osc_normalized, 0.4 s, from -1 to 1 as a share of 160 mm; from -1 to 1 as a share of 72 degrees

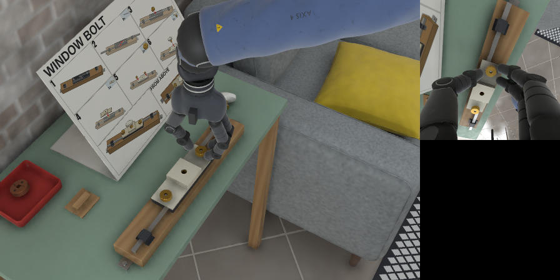R 629 -787 77, 0 1 -100, -100 7 0, 27, tips 0 -25 176, 15 24 177, -15 24 178. Base. Camera 466 -67 992, 12 -62 -77, -98 -19 0

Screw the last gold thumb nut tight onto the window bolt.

[-0.002, 0.004, -0.008, -0.007, -0.005, 0.658, 0.65, 0.000, 0.000, 0.000, 0.000, 0.000, 0.000, 0.000, 0.000, 0.000, 0.000, 0.000, 0.000]
